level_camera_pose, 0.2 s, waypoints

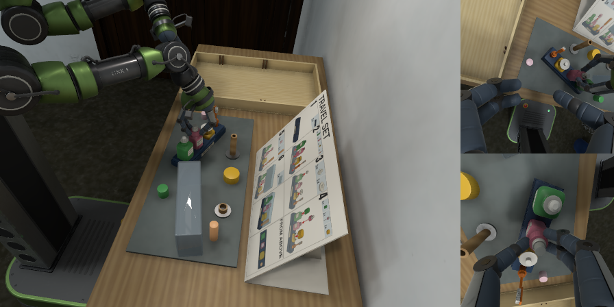R -72 613 687, -7 100 1, -99 -7 14, 18, tips 0 -18 145, 12 17 146, -12 17 147. L -124 508 861, 39 91 -16, 9 -22 -97, 42, tips 0 30 129, 12 -29 130, -12 -29 130. Base. Camera 713, 3 72 70, 100 -5 0
R482653422493600501401493514018t500500500i500500500m500500500 L469627465539591484509478403042t500500500i500500500m500500500 B500500500

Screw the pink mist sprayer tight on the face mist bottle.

R482653422495600504427493568003t500512496i500491497m500489496 L469627465539591483509478403041
